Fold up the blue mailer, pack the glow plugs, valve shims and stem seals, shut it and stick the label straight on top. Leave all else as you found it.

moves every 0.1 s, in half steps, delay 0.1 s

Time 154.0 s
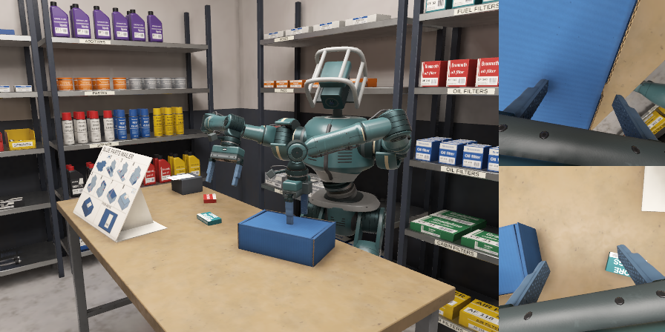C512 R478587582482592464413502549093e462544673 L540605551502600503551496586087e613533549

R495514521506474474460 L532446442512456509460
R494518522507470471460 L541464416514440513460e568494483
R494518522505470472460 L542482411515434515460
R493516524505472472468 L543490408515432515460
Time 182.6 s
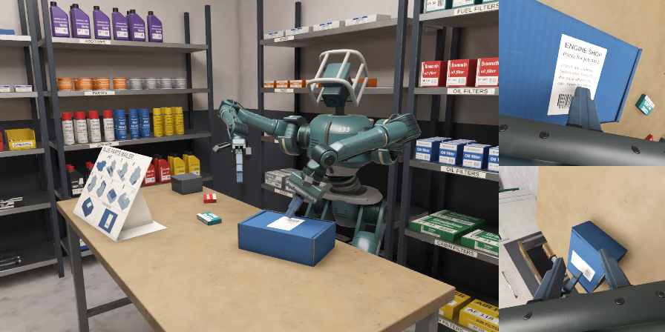C512 R494580584506566425495575566050e478532699 L534603547451587505424455546000e629538569

R475490513503492500500 L511522519
R481494511503494500500 L506524508
R489496508 L502518503
R495498503500498500500
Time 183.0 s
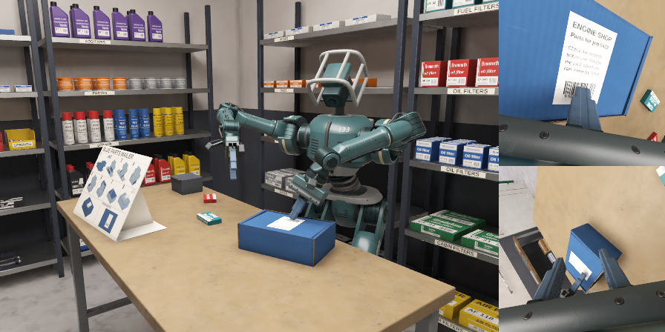C512 R490579587508567426492574566050e476534702 L535606550451587505424454546000e631538568

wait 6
R500500500
hold
hold
L501486502502500499540
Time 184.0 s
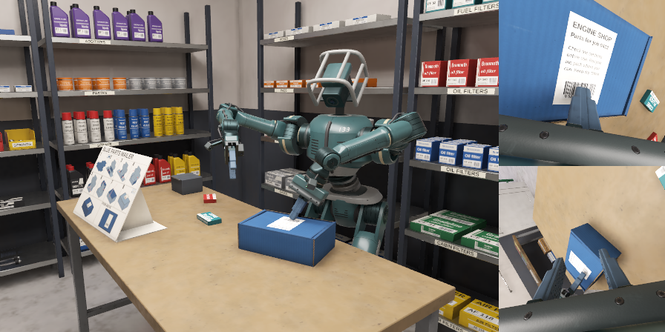C512 R490578587509567426492574566050e476535702 L535606550451587505424454546000e631538568

L506460498500500497540
L530438484493498497540
L560434470487498495538
L584446460485498493500
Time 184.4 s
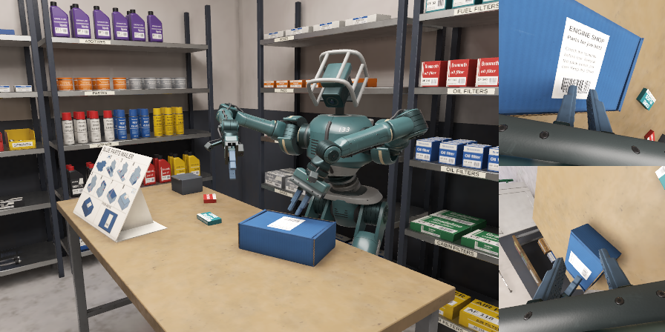C512 R489579587509567426492574566050e476535702 L540597548452588502423457547026e637532570

L594458456483496493500
L597464453481496491500e580488509
L600462454481496491500e582500508
L598464455481496491500e579508511
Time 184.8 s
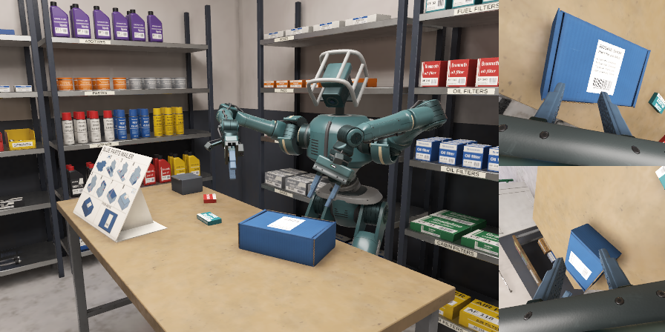C512 R489578587509567426492574566050e476535702 L559588538457590489420468550050e654529572

L595464455481496491500
L586468459484496492500
R500498500 L573472465487496492500e551516510
L553480475489498495500
